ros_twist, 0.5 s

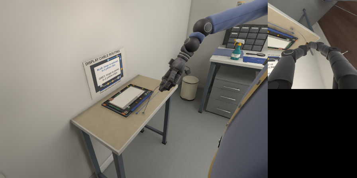R 515 -233 1070, 19 61 -77, -75 60 29, 13, tips 0 -18 180, 15 -3 169, -15 40 178. Base. Camera 164 329 1468, 61 -59 -52, -72 -70 -5

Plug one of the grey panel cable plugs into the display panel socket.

twist: {linear: {x: 0.004, y: -0.059, z: 0.113}, angular: {x: 0.10, y: 0.00, z: 0.01}}
gripper: {position: 0.000}
thumb: {thumb_x: 0.000, thumb_y: 0.000, thumb_z: 0.000}
index: {index_x: 0.000, index_y: 0.000, index_z: 0.000}
middle: {middle_x: 0.000, middle_y: 0.000, middle_z: 0.000}
cmd_vel: {linear: {x: 0.000, y: 0.000}, angular: {z: 0.000}}
